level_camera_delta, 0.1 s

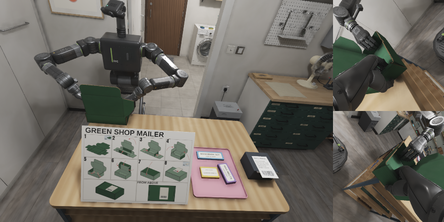R -409 681 824, 4 97 -22, 99 0 16, 4, tips 15 48 123, 21 68 124, 4 67 125, -13 64 121, -27 67 109. L -178 677 836, -2 97 -23, 100 0 -6, 24, tips 15 -31 123, 21 -70 125, 4 -69 125, -12 -67 122, -28 -69 109. Base. Camera 1564, 6 61 79, 99 -10 0

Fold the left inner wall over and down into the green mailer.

R500500500500500500496t501516493i500489497m500495499r501497499l500499500 L502501500500503500482t501492498i500505499m500502499r500501500l500501500 B500500500
